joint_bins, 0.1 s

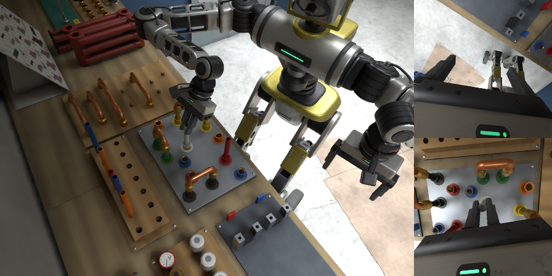R joints 86 44 -84 130 -115 94 90, 405 -138 921, 41 -4 -91, -11 -99 0, 14. L joints 109 75 -79 122 -69 111 -129, 320 310 1044, 0 0 -100, 0 -100 0, 110. Torso joints 352. Base. Camera 827 282 1682, -46 -37 -81, -66 75 4

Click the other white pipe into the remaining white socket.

128 128 128 128 127 128 128 84 128 128 128 128 128 128 128 255 128 128 128 128
